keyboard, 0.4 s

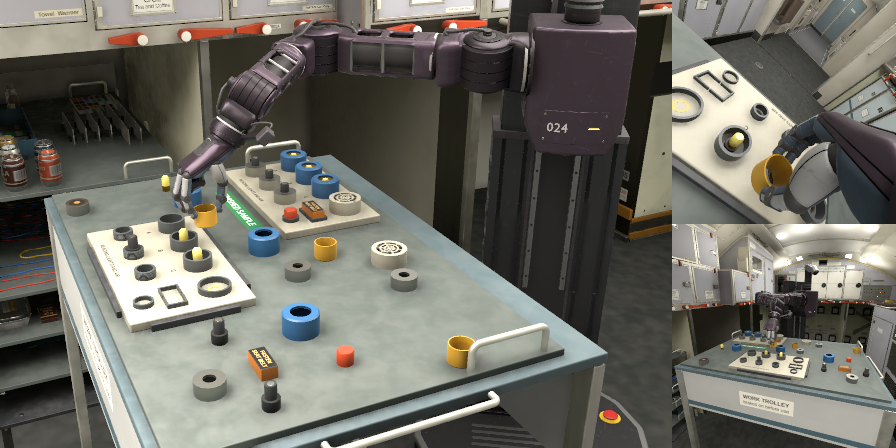R -215 534 1255, 0 100 0, -91 0 -42, 31, tips 13 14 104, 20 57 106, 5 58 105, -8 36 47, -18 35 43. Base. Camera 1438, 0 41 91, 100 0 0

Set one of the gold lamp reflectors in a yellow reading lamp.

> a29 f8 w11 e8 x15
